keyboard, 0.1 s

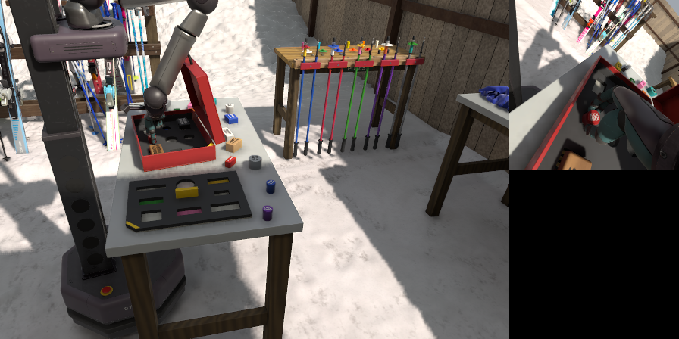R -379 656 1279, -1 100 0, -37 -1 93, 22, tips 15 27 124, 24 65 125, 6 63 125, -10 42 56, -22 42 51. Base. Camera 1471, 1 52 85, 100 -3 0

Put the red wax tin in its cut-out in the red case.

> x15 thumb -1 -4 2 index 1 2 1 middle 0 2 1
